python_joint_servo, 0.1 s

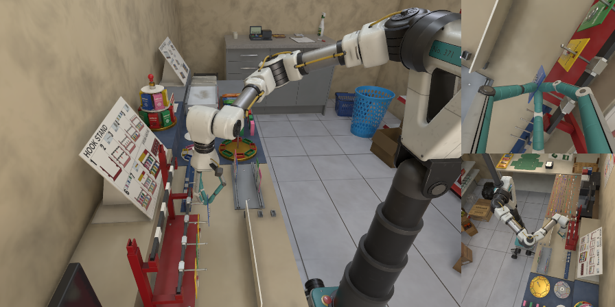R joints 64 35 -84 98 66 -83 64, 572 -130 144, 1 0 -100, 100 -1 1, 0, tips 0 -8 199, 5 3 199, -4 3 199. Torso joints 523. Base. Camera 531 526 760, -5 -83 -55, -100 6 0
arm.servo_j([1.110, 0.613, -1.468, 1.714, 1.158, -1.456, 1.110])
arm.gripper.move(0.000)
arm.move_thumb(0.000, -0.008, 0.199)
arm.move_index(0.005, 0.003, 0.199)
arm.move_middle(-0.004, 0.003, 0.199)
torso.move(0.523)
base.move(0.000, 0.000, 0.000)

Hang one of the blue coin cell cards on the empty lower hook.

arm.servo_j([1.121, 0.581, -1.462, 1.641, 1.168, -1.449, 1.069])
arm.gripper.move(0.003)
arm.move_thumb(0.000, 0.003, 0.195)
arm.move_index(-0.008, -0.005, 0.194)
arm.move_middle(0.009, -0.006, 0.193)
